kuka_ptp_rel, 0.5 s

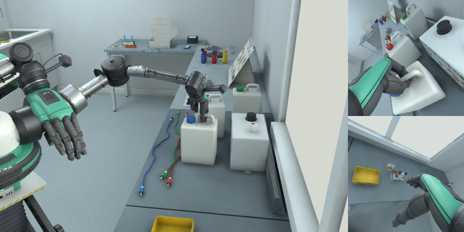R joints 134 16 -77 94 -91 102 -103, 429 48 1226, 0 0 -100, 100 0 0, 96, tips 15 -12 123, 21 106 124, 4 106 125, -13 107 122, -28 104 102. L joints 4 111 -3 79 76 -96 105, 375 688 1034, 0 1 -100, 45 -89 -1, 0, tips 15 -46 123, 24 -51 124, 6 -59 125, -10 -40 64, -21 -39 57. Torso joints 219. Base. Camera 1068 -302 1600, -59 69 -41, 77 64 -2

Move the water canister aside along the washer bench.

R: PTP_REL {A1 0.13, A2 0.21, A3 0.17, A4 0.45, A5 0.14, A6 0.14, A7 0.27}
L: PTP_REL {A1 4.63, A2 -0.06, A3 -2.95, A4 1.04, A5 -0.58, A6 -1.02, A7 -0.87}
L: SET_thumb({thumb_x 3.4, thumb_y -12.0, thumb_z -12.2})
L: SET_index({index_x -1.8, index_y 7.7, index_z -5.5})
L: SET_middle({middle_x -0.4, middle_y 7.8, middle_z -5.5})
L: SET_ring({ring_x 0.1, ring_y 0.1, ring_z -4.5})
L: SET_little({little_x 0.3, little_y -0.9, little_z -4.1})
SET_base({forward 0.1, left -0.1, turn_left -0.06})
